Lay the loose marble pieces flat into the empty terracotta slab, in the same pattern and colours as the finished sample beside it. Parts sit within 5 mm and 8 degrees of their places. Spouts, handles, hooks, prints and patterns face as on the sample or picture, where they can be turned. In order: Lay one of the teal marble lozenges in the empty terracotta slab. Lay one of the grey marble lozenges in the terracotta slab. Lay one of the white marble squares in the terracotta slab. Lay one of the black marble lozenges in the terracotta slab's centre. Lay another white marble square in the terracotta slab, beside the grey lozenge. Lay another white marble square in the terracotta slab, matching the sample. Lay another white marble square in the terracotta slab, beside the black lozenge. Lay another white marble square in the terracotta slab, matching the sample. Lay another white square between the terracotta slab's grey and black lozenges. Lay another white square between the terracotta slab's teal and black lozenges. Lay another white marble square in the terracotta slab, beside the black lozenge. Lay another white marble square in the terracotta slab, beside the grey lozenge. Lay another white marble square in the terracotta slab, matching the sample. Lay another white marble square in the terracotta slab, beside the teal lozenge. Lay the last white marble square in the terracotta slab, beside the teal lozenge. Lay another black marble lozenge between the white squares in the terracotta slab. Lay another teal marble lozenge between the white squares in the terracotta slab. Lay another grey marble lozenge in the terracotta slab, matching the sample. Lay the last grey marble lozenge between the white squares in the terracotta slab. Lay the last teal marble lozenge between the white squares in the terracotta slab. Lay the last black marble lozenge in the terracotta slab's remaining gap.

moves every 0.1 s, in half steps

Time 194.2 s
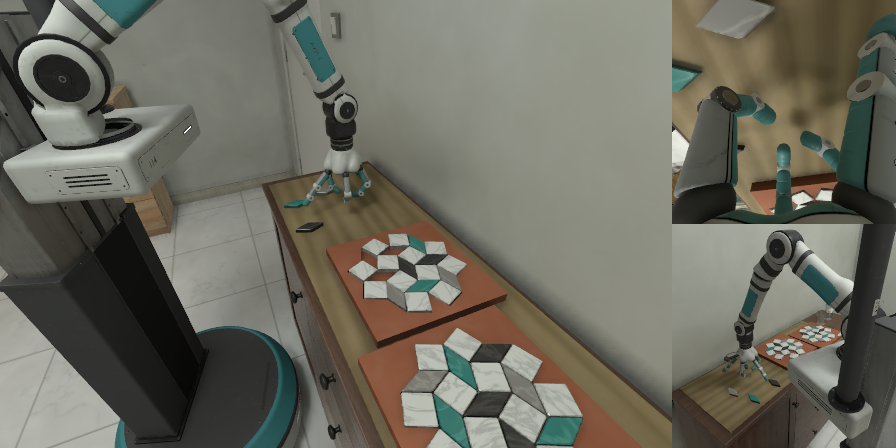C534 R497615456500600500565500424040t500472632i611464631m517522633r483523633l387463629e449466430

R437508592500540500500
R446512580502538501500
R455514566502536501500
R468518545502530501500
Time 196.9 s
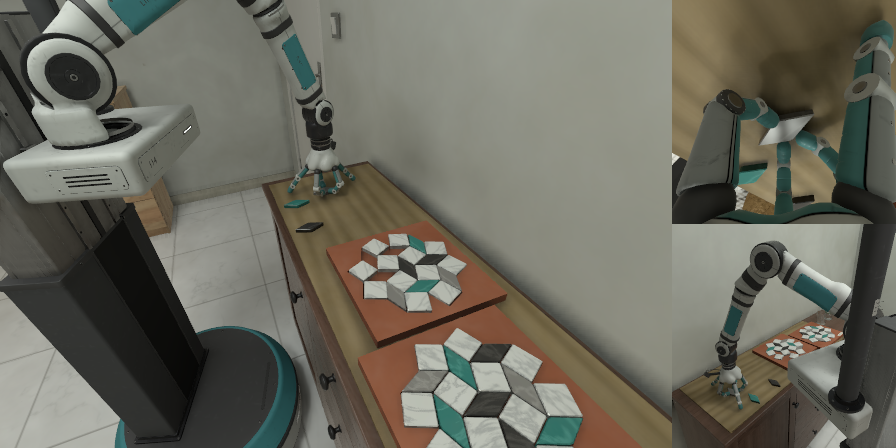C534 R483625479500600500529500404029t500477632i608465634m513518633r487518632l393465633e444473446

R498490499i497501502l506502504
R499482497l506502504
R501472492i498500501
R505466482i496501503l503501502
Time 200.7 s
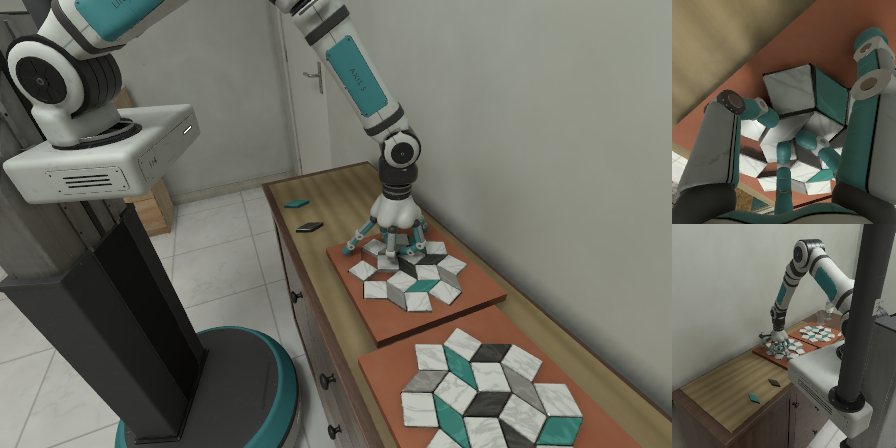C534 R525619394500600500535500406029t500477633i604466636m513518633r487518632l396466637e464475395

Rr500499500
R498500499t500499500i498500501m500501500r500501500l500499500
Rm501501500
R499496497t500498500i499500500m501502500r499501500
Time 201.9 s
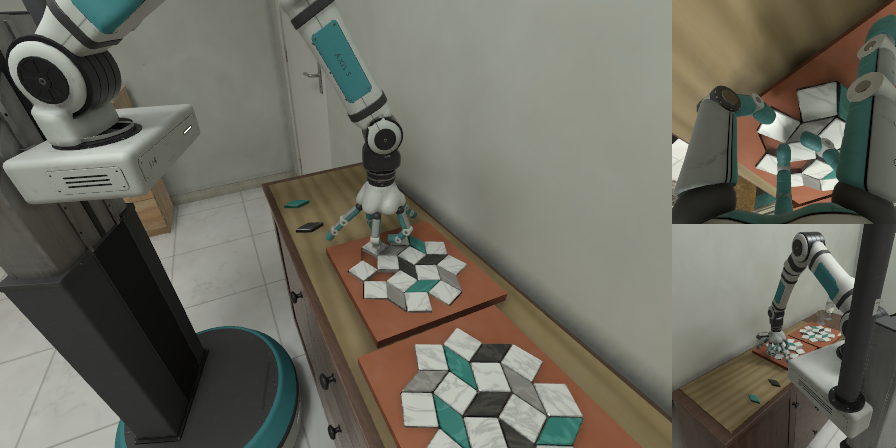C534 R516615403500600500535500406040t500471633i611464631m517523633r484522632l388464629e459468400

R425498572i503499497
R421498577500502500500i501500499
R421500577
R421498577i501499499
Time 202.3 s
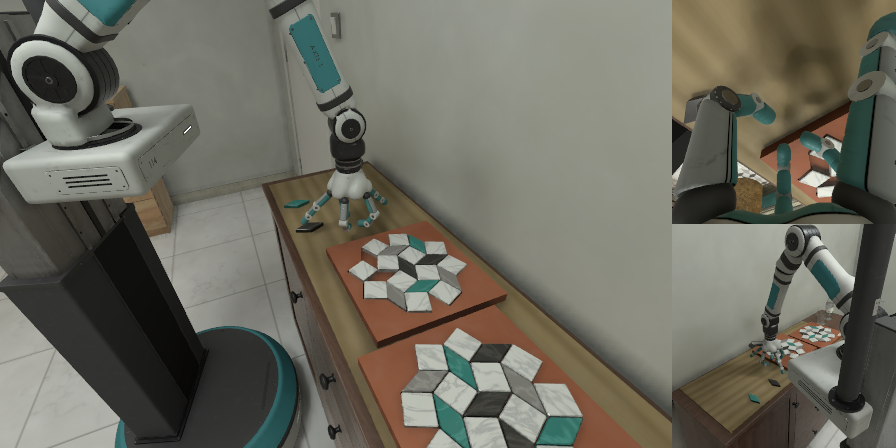C534 R500615421501600499534499406040t500471633i611464631m517523633r484522632l388464629e453462411

R421498577502502501500i502499498
R421498577
R421500577i501500499
R421500577
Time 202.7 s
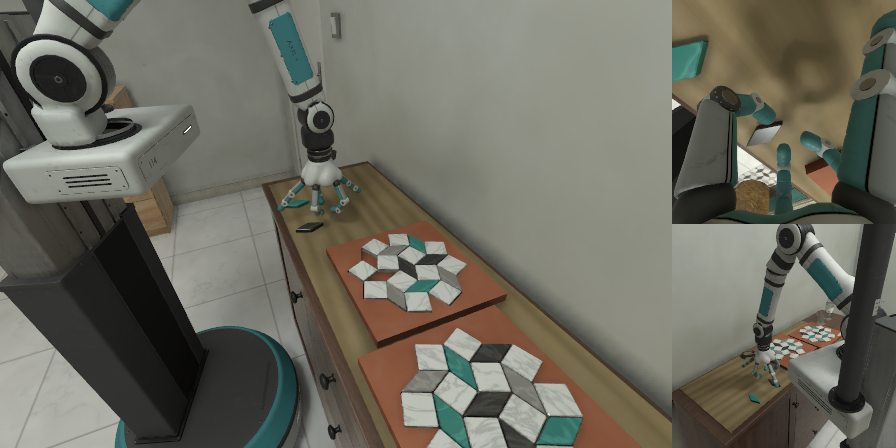C534 R483615439501600500533499406040t500471633i613463629m517523633r484522632l388464629e446459423

R422504575
R425508572501502503500
R435512563
R447514550
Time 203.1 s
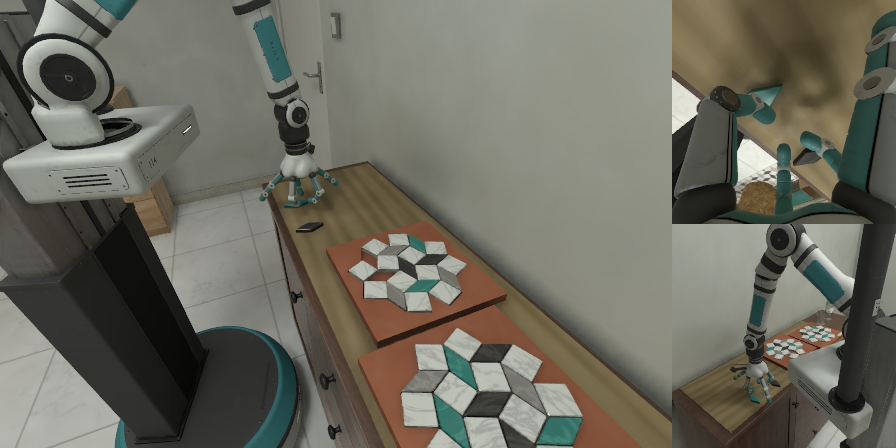C534 R467617455500600499532499405040t500471633i613463629m517523633r484522632l388464629e439459435

R461518534
R474518522
R489510511
hold
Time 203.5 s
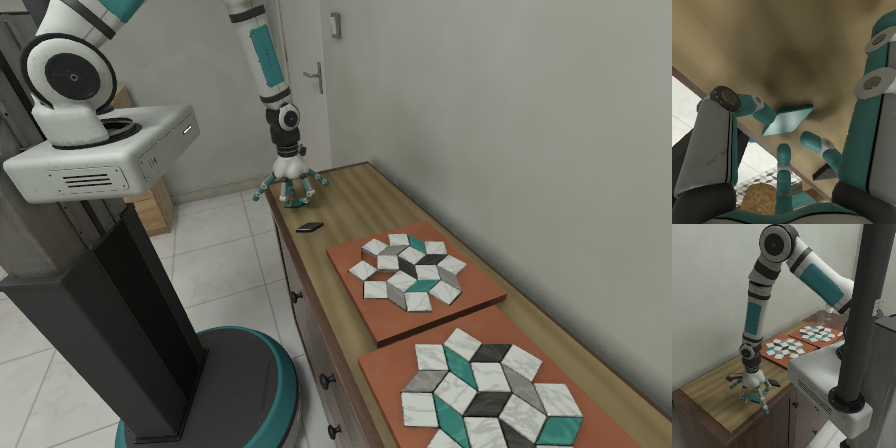C534 R461621461500600500532500405040t500471633i613463629m517523633r484522632l388464629e438461441

R499498497
hold
R499500497501502498500t500502500m499498499r501499500
R500512500501506498500t500505500m497495499r503496500
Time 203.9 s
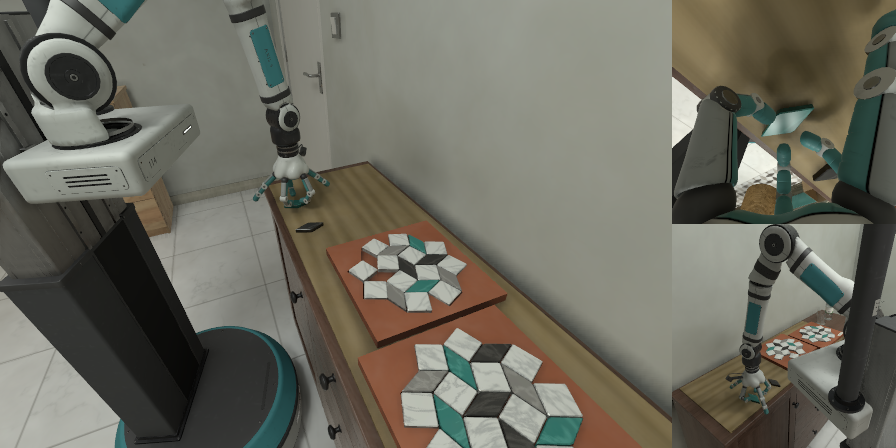C534 R461621461500600500532500405040t500471633i613463629m517523633r484522632l388464629e438461441

R501522503500508500500t500505500
R502516501500506500500t500505500m497496500r503496500
Rt500504500m500501500r503496500
Rt500499500m500501500r501500500
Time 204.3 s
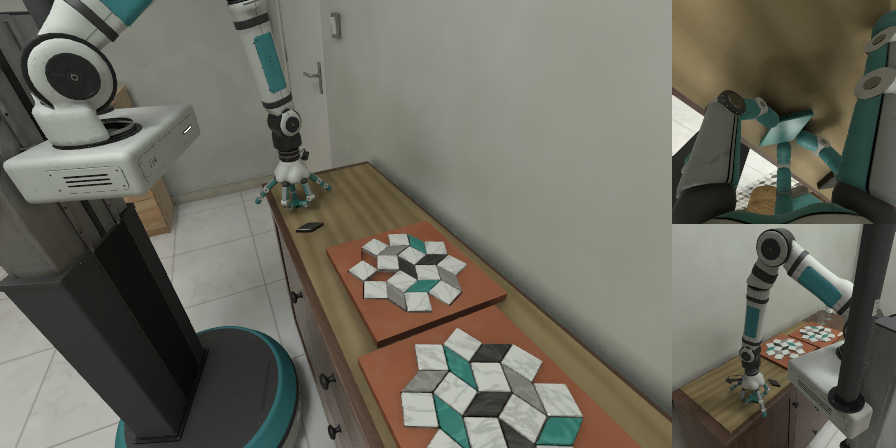C534 R461625462500600500527500404030t500477633i613463629m514519632r486519633l388464629e439464442

Rt500501498i498501502m499499499r501499498l501500501
Ri495502505r501498498l503501503
Ri494502505l504501503
R498498499t500501500l505501504
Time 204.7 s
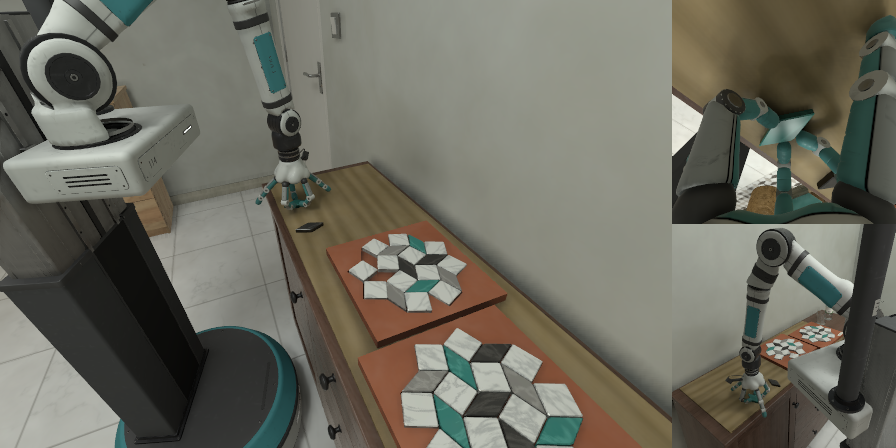C534 R461625461500600500527500404029t500477632i609465633m513519632r487518632l390464631e439464442

Ri497501502l504501504
R498490499i496501503
R499482497i495501503l505502504
R504472491i496501503m499498499l503501502
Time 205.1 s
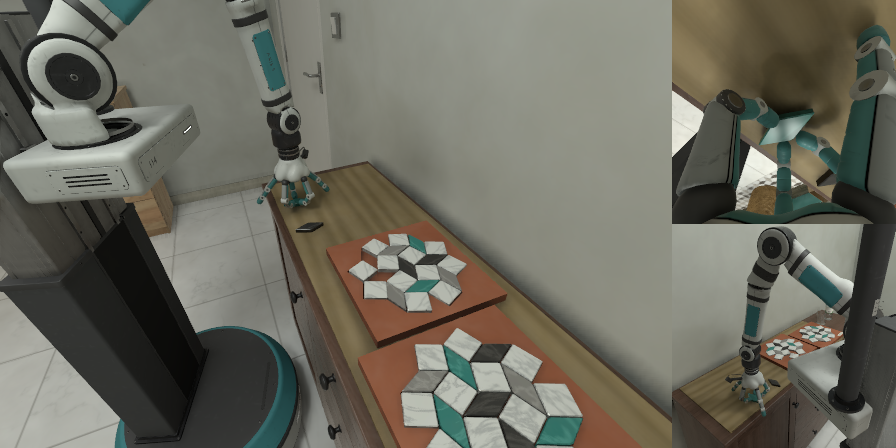C534 R461623462500600500527500404029t500477632i604466636m513518632r487518632l394466635e439463442

R509466482l502501501
R520464465t500502499l502501502
R531466446500498500500l503501502
R545472427i499500501
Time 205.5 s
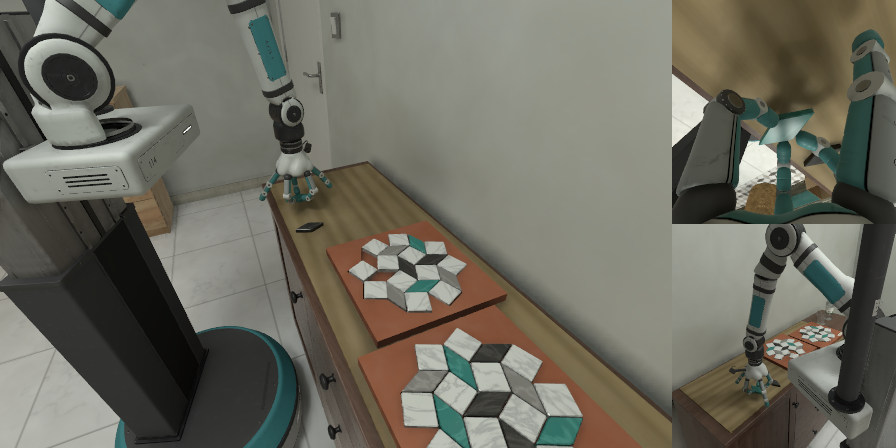C534 R465617456500600500528500404029t500477632i602467638m513518632r487518632l397467637e438457434

R555478412501498498500l501500501
R559484401i498501501l501500501
R561486395498498499500m499498499l502501501
R563492396498496499500i498501501l501500500
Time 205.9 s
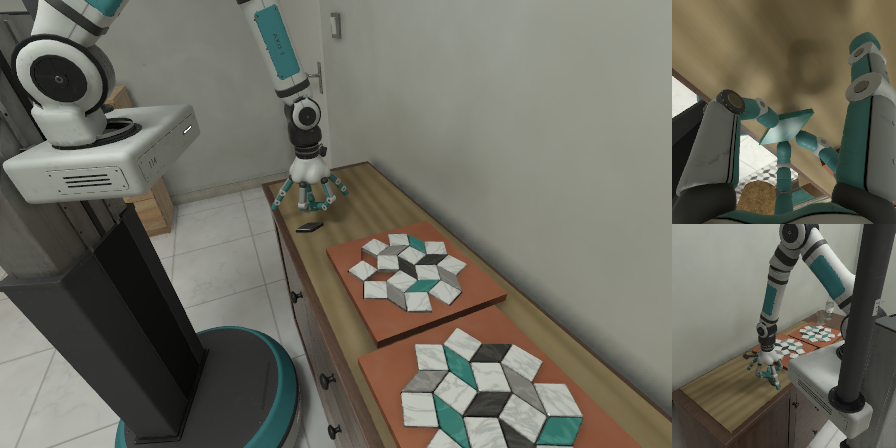C534 R479612433500600501529500404029t500477632i600468639m513518632r487518632l400467639e444454419

R563496396i498501501l501500500
R564498394499498497500l502500501
R566498395
R564498394501498498500
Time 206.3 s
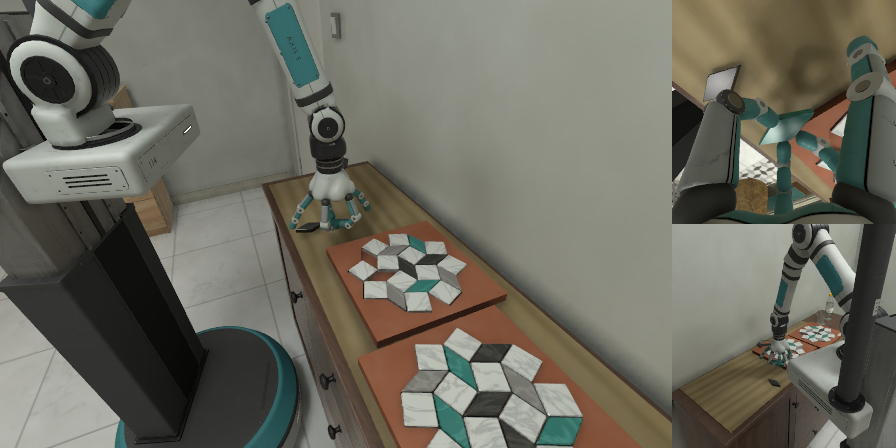C534 R494612410501600501531500405029t500477632i598468640m513518632r487518632l402468640e450457404

R563502396
R563504398498498499500
R561504401
R552506415499498497500
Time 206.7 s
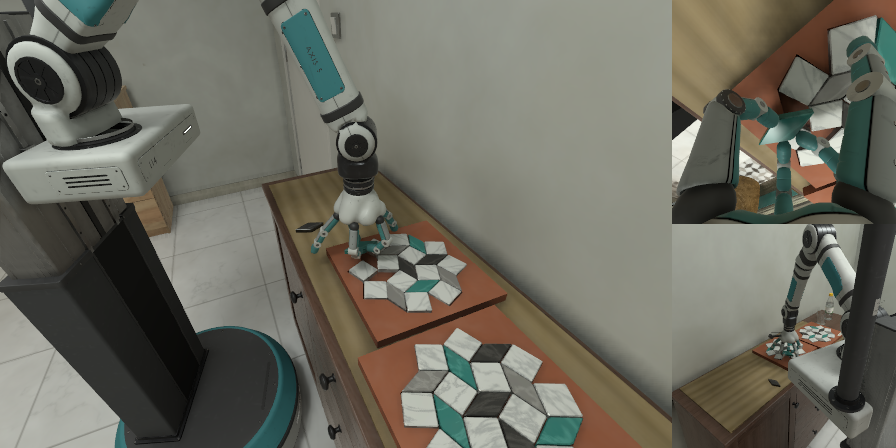C534 R508613387501600501533501405029t500477632i598468640m513518632r487518632l402468640e455462390

R542508430
R530512449
R518512469
R508506486
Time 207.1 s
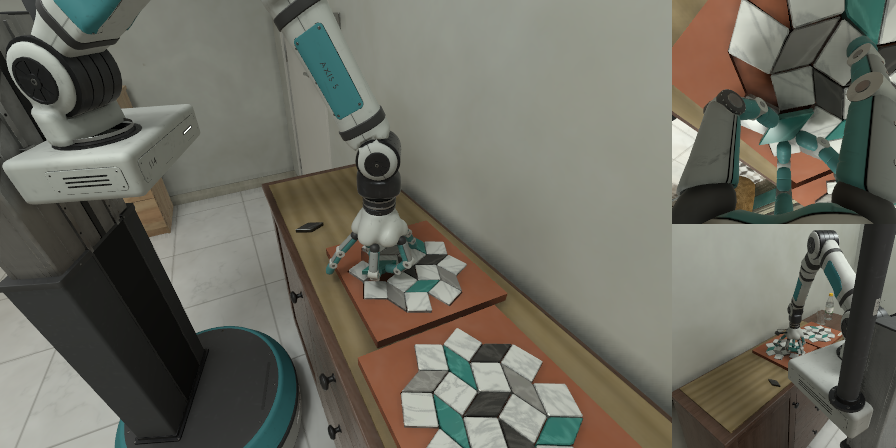C534 R515615375502600501533500406029t500477632i598468640m513518632r487518632l402468640e458468384

R500500496501498498500
R498498499
hold
hold
hold
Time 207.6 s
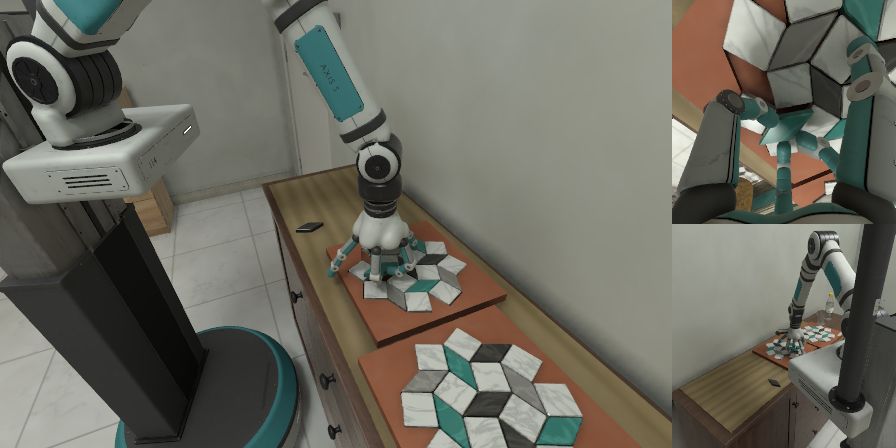C534 R515616374503600501534500406029t500477632i598468640m513518632r487518632l402468640e458468383

R497498501
Rt500503498m499497499r500498500
R499498502
hold
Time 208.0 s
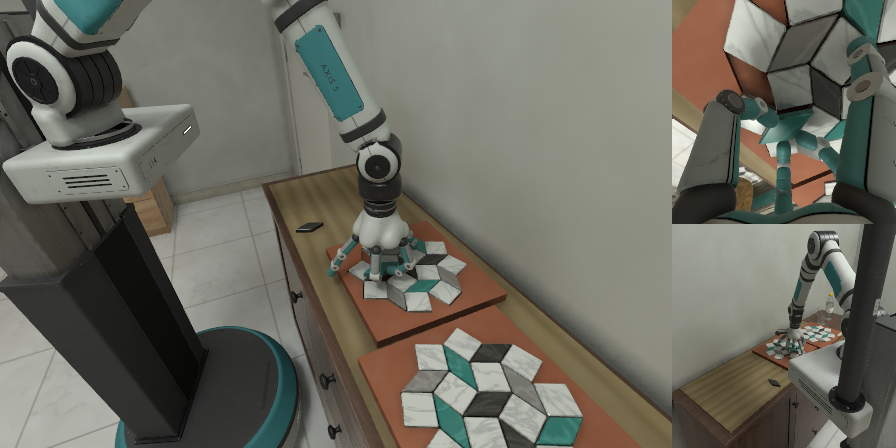C534 R515616375503600501534500406029t500477632i598468640m513518632r487518633l402468640e458468383

R498500499
hold
R499500497499504502500
R500500496499510502500t500502499i501499499r500499499l499500499
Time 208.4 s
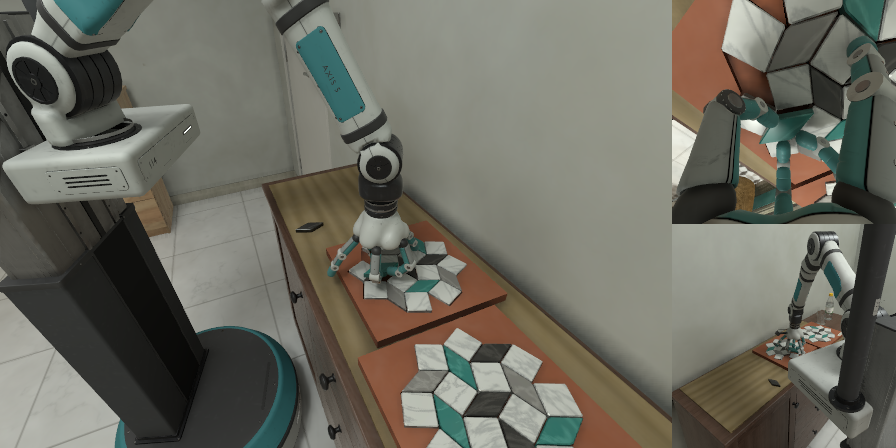C534 R515616375502600501533500406029t500477632i598468640m513518633r486517633l402468640e459468383

R499506497499510502500i502499499m500498499l498500499
R499512497i503499498l497499498
R498512499i503499498r500499500l496499498
R498508499i503499498l497499498
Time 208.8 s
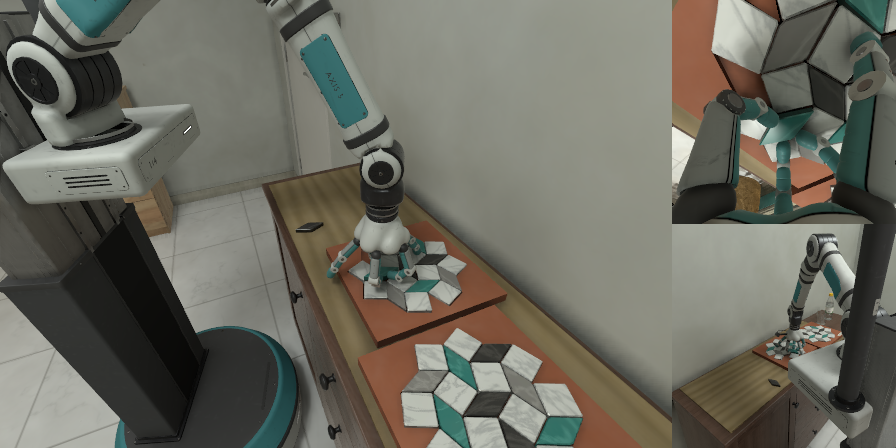C534 R516619374501600501529500404029t500477632i601467638m514518633r486518633l398467638e460470383

R498506499i503499498l497499498
R498502499t500501499
hold
Ri501500499l499500499
hold
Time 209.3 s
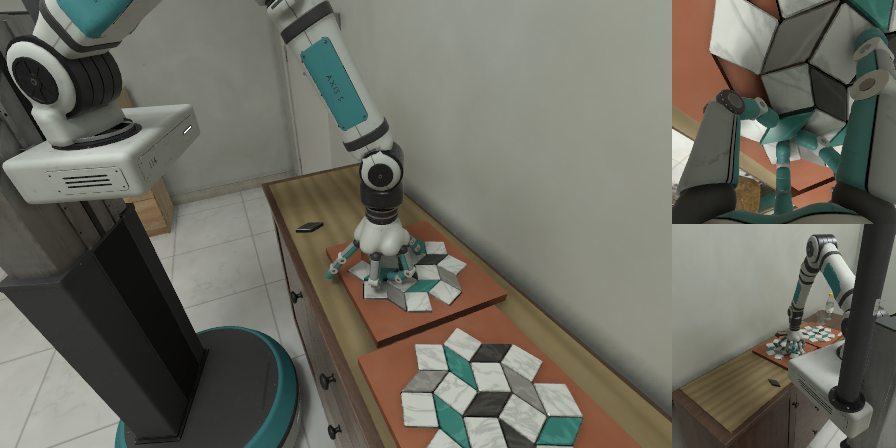C534 R516619374501600501529500404029t500477632i604466636m514518633r486517633l396466637e460471383

Rm499499499r500500499
R498500499r500500499
Rt500499500i500500501m500501500r500501500
Rm501501500l500500501
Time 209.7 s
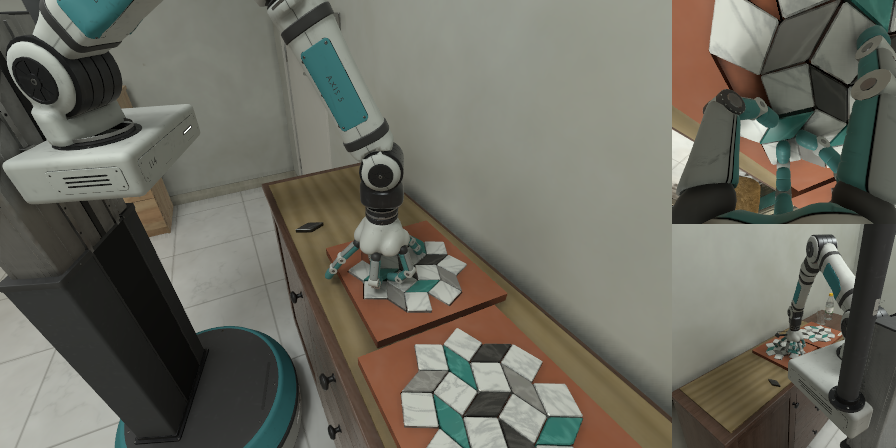C534 R516620374501600501529500404029t500477632i605466636m514518632r486518632l396466636e460471383

Rt500498500i499500501r499501500
R498490499i501499499m501501500r499501500
R497482501t500497500i501500499m502503500r498503500l501500500
R494480504t500497500m503504500r497504500l497499497
